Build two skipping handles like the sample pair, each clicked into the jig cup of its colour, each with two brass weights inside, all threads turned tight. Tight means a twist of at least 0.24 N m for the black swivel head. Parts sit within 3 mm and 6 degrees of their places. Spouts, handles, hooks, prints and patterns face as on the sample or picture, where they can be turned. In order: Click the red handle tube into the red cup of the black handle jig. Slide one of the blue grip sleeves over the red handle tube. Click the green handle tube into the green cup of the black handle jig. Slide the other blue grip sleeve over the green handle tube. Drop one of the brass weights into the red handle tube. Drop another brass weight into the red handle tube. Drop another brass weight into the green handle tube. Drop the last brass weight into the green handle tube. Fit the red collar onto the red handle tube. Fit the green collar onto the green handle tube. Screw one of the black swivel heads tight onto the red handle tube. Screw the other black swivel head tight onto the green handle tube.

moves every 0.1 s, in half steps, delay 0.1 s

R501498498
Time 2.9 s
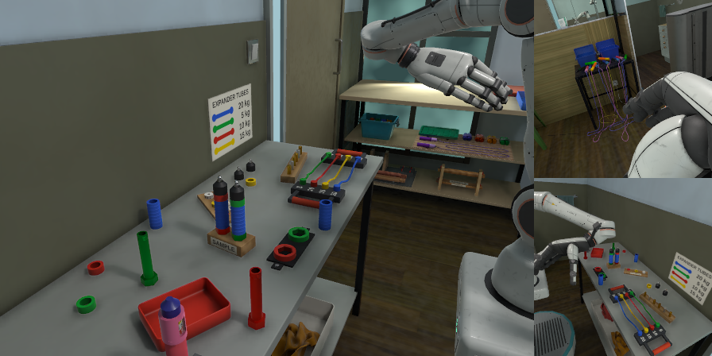C524 R637557513571565528547485413136t521485675i530648677m506649678r482650673l460647646e615502430

hold
Ri501500500m501500500r500485502l500497502
Ri503500500m502500500r501441491l502469509
Ri503500500m503500500r502417458l509424494
Rr503432425l510415454
Rr502470436l506448436
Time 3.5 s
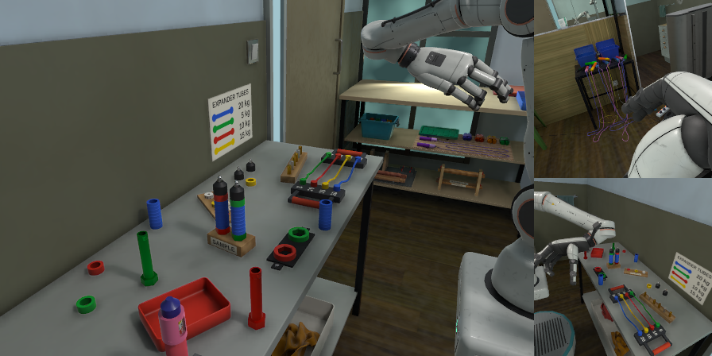C524 R637557513571565528547485413136t521485675i533648677m509649678r484562628l468568636e615502430

Rl501488453
Rr501500492l500501479
Rr501500497l501501493
B504499494
Rl501501498 B513496481
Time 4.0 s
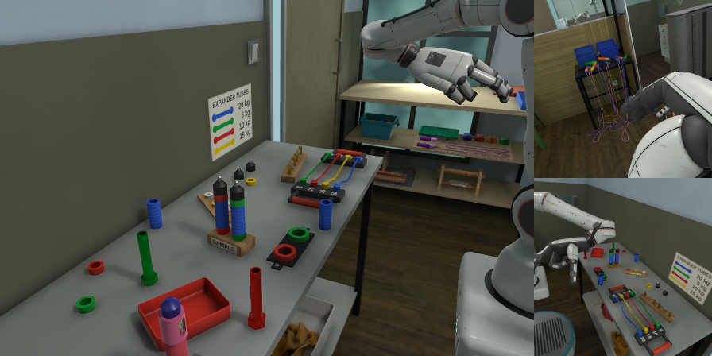C524 R638556513571565527546485413136t521484675i533648677m509649678r486557594l470555586e615502430

B524492463
Ri501500500l500500499 B534488448
R498502503 B540486441
B541485439
B536487445
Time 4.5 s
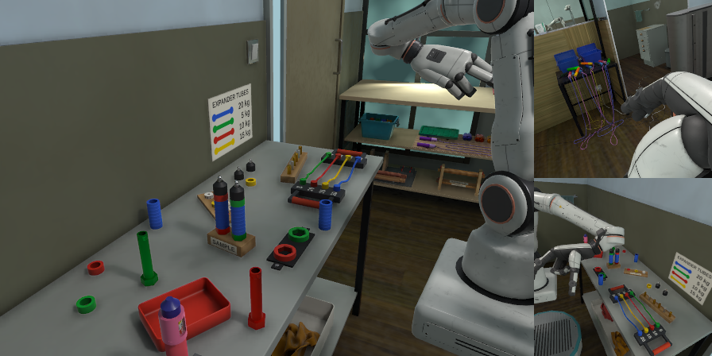C524 R647557526575565513529485406136t521484675i534648677m509649678r486557594l470555585e609502449

B527490457
B517494473
hold
hold
hold
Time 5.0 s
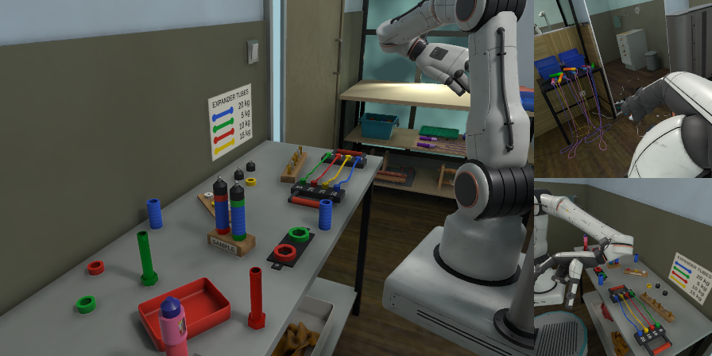C524 R653556531576565506521485403136t521484675i534648677m509649678r486557594l470555585e608502458

hold
hold
hold
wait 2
R498498499499498502500
R494498499498496504500
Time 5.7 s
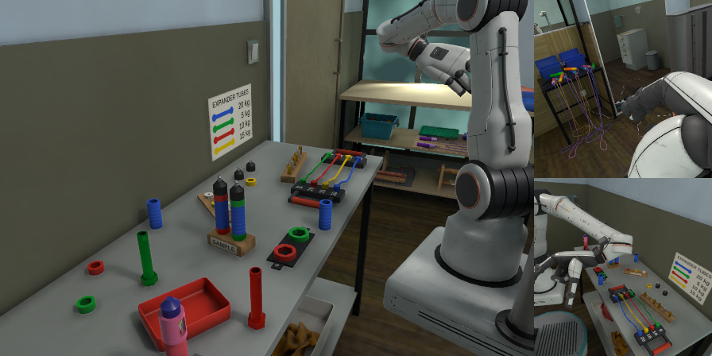C524 R652557531576565507521485403136t521484675i534648677m509649678r486557594l470555585e608502457

R487498499495492506500
R480498500493488510500
R473498501490484513500
R467498500489480515500
R462500501488476517500
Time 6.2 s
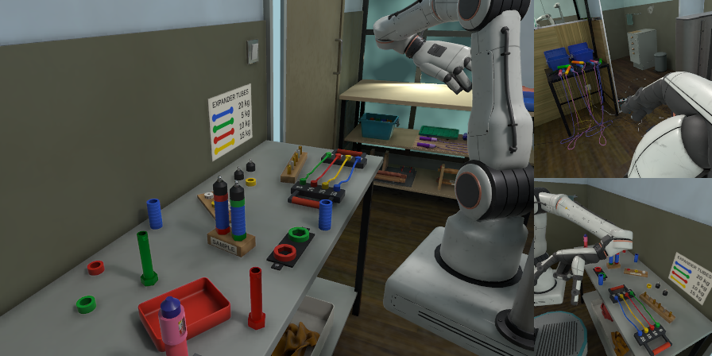C524 R646557532568573511536481409136t521484675i534648677m509649678r486557594l470555585e607501454

R456500500485472519500
R447500500483466523500
R441500500482462525500
R433500498480458526500
R425502495479454528500
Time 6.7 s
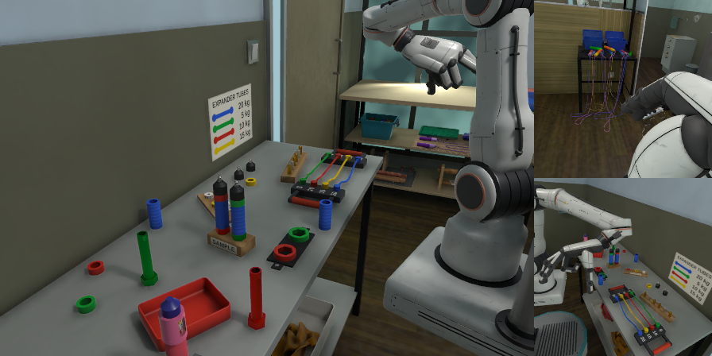C524 R631558533549586516564478426136t521484675i534648677m509649678r486557594l470555585e607499445

R417504494478448530500
R411502488480442530500
R403502483480438530500
R394502477480434530500
R388500472480430530500
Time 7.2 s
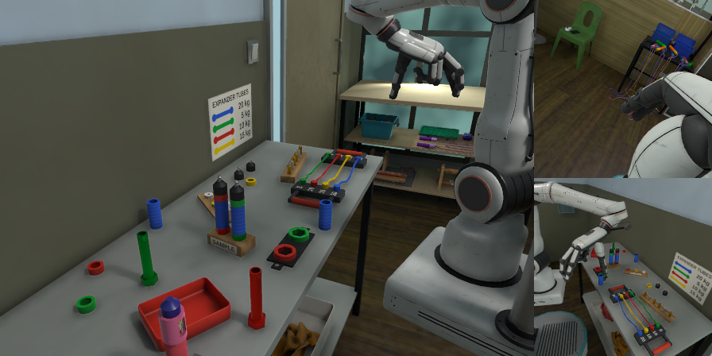C524 R605560530515598513596488474136t521484675i534648677m509649678r486557594l470555585e610497432

R378498465482422531500
R371494455486418531500
R367492445489416530500
R366490438492412527500
R369490430496414524500
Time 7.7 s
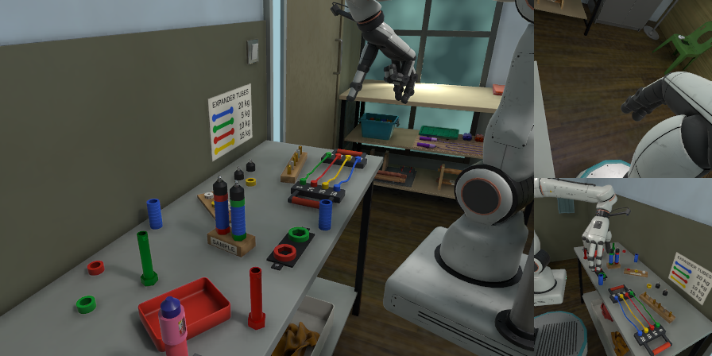C524 R568560517486599496586514548136t521484675i534648677m509649678r486557594l470555585e619497420

R377490427501416522500
R385492429504420520500
R390496427508424517500
R398500425511428514500
R406506425515430511500
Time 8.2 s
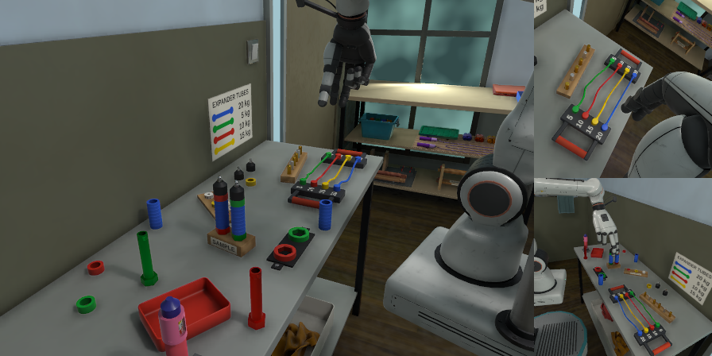C524 R535558497481597485526520594136t521484675i534648677m509649678r486557594l470555585e630499416

R410510422515434511500
R415512420515438511500
R423510417517440512500
R430510412517442512500
R434510407515444511500
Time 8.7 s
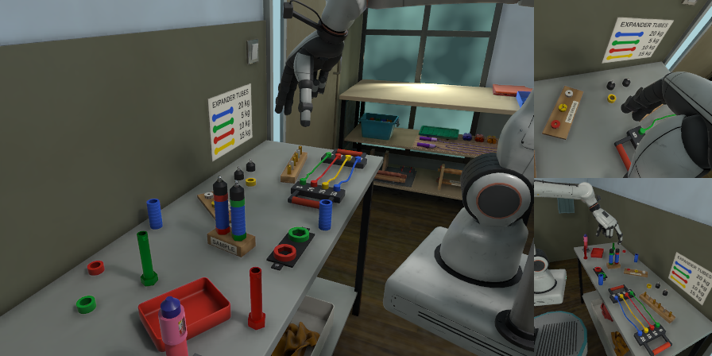C524 R510561472483598490459502591136t521484675i534648677m509649678r486557594l470555585e638501419

R441510403514446513500
R448508400514448513500
R456508397513448515500
R464506400511452514500
R472504402509454513500
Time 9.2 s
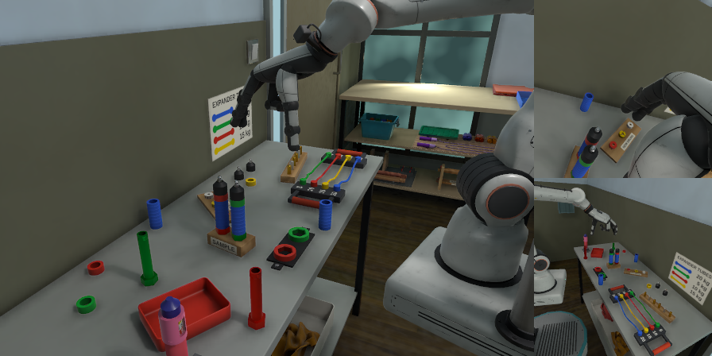C524 R497564448478598495424486563136t521484675i534648677m509649678r486557594l470555585e642502425

R476504402509456515500
R483504407509460515500
R489502412507464514500
R496500417505466513500
R498500422504468511500
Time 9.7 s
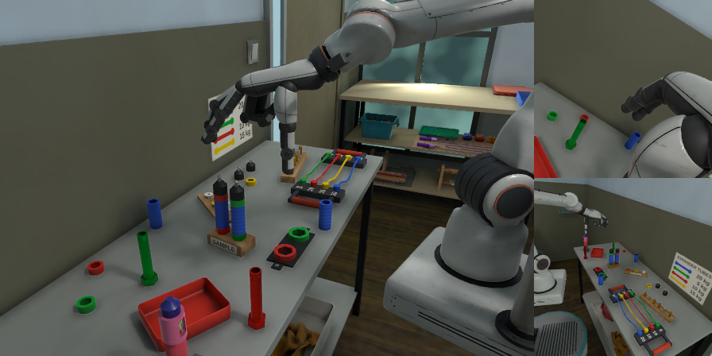C524 R491564422469595496409471529136t521484675i534648677m509649678r486557594l470555585e645503431

R502500428504472511500
R505502436502474510500
R506500443502476510500
R505500454501482507500
R506502461501486507500
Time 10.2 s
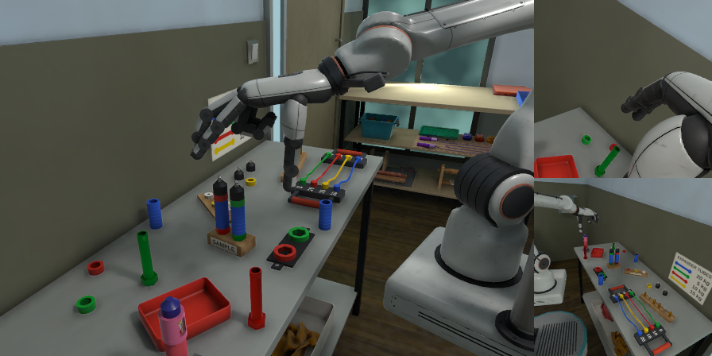C524 R491564402461592492408461502136t521484675i534648677m509649678r486557594l470555585e646504435

R506500468500488504500
R506500476500490504500
R504500486499494502500
R502500495
hold
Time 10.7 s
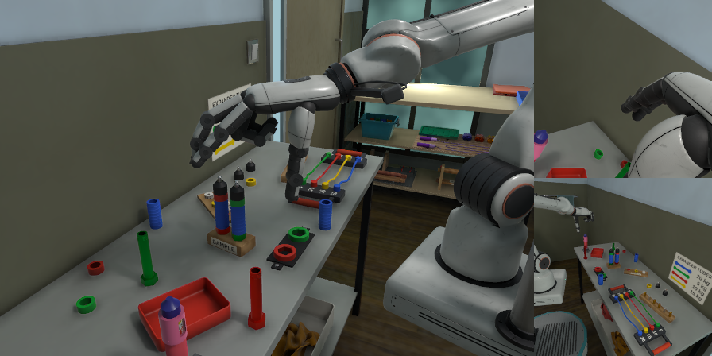C524 R492564397459591490409459495136t521484675i534648677m509649678r486557594l470555585e646504436

hold
hold
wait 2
R501498503
hold
hold
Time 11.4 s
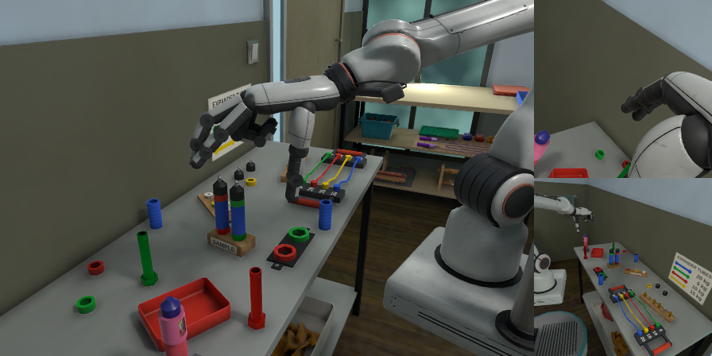C524 R492564397459591490409459495136t521484675i534648677m509649678r486557594l470555585e646504436

hold
R501504503
R501514503e502516501
R502530501e502534501
R502544501e502544501
R502552501e500542500
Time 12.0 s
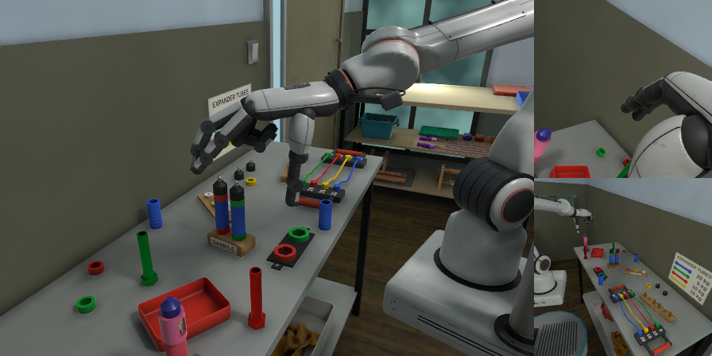C524 R492569397459591490409459495136t521484675i534648677m509649678r486557594l470555585e646510436

R501548503e500540500
R501542503e500540500
R502538501e500542500
R500536500e500542500
R500536500e500542500
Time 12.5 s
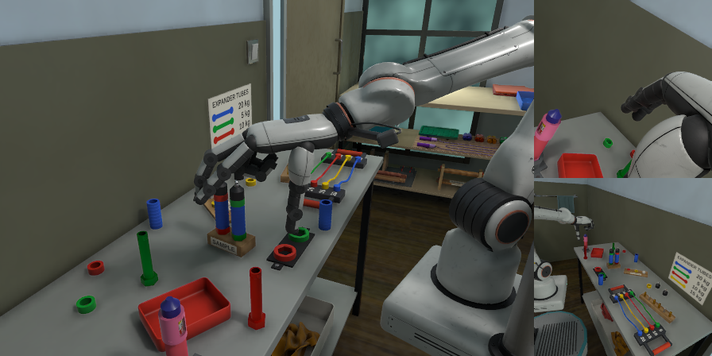C524 R492583397459591490409459495136t521484675i534648677m509649678r486557594l470555585e646521436

R501530503e502542501
R501516503e503528499
hold
hold
R502500501
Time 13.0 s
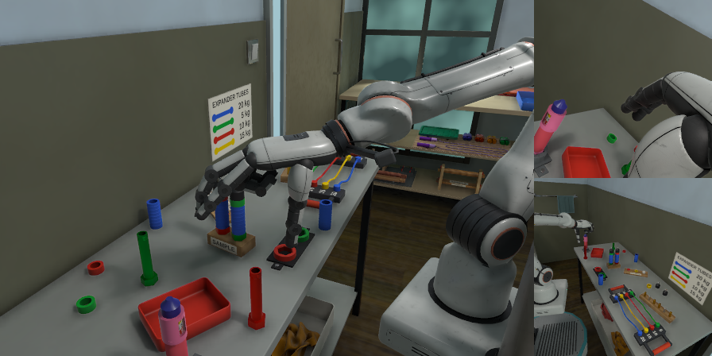C524 R492587397459591489409459495136t521484675i534648677m509649678r486557594l470555585e647527436

hold
Rt500501500i500497501m500499500
R501502503501500498500t500506501i500490501m500493500
R502504501502500496500t500511501i500486501m500488500
R502504501501500494500t500515501i500489500m500488500
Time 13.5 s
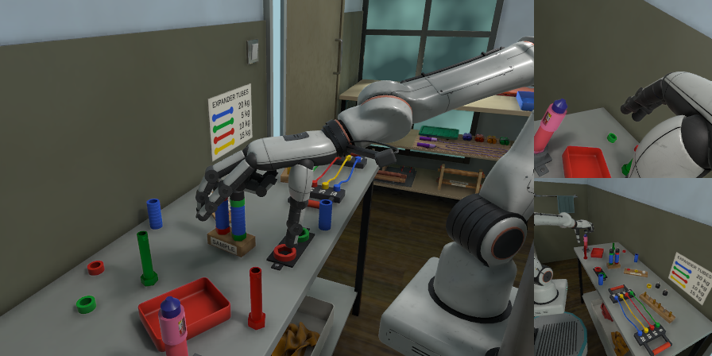C524 R492587397461591490408460495128t522491676i534637678m509642678r486557594l470555585e646527436

R502504501501500492500t500513500i500490499m500488500
R501506503503500493500t500512500i500489500m500488500
R501506503502500495500t500513500i500488500m500488500
R502506501501500494500t500513500i500487500m500488500
R502504501501500492500t500511500i500488500m500488500
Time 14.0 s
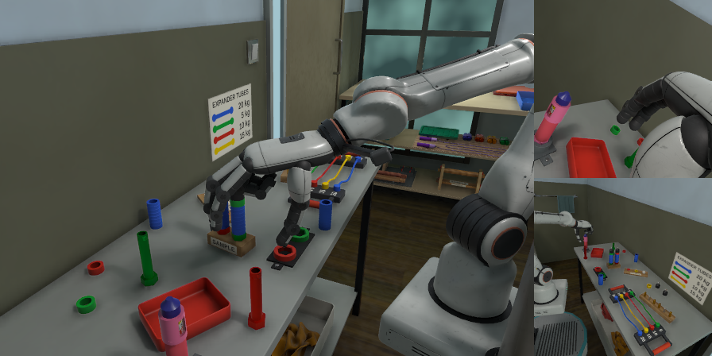C524 R492589397466594492406466494091t522511677i534621678m509624678r486557594l470555585e644526435

R501504503501498492500t500510500i500488500m500488500
R501504503501500492500t500510500i500488500m500488500
R502506501502500490500t500509500i500488500m500488500
R500506500502500490500t500509500i500494500m500488500
R499506502502500490500t500509500i500495500m500495500
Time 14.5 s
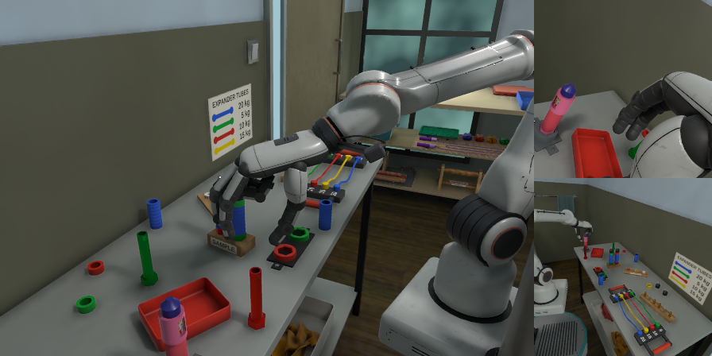C524 R493591397475596493404474493055t522526677i534601678m509604678r486557594l470555585e640524434

R501506503502500490500t500508500i500496500m500495500
R501506503503500493500t500503499i499495499m500497499r500500499l500500499
R502506501503500493500t500499500i500499500m500499500r499500500
R500504500502500490500t500502500i500499500m500499500
R499504502502500490500t501513498i500495499m500494499r500501497l501500498
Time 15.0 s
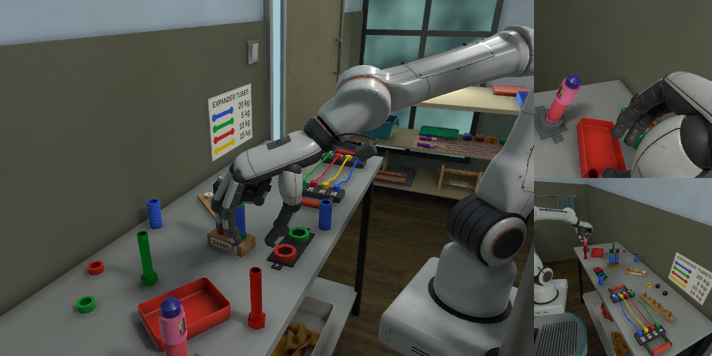C524 R493593397483598496402482493043t522533676i533597678m509598678r486557593l469555584e635523433

R499506502502500490500t500502500i500501500m500499500r500501500l501500500
R500506500502500490500r500500501
R502508501502500490500i500503501
R501506503501500492500l500500501
R501506503503500493500
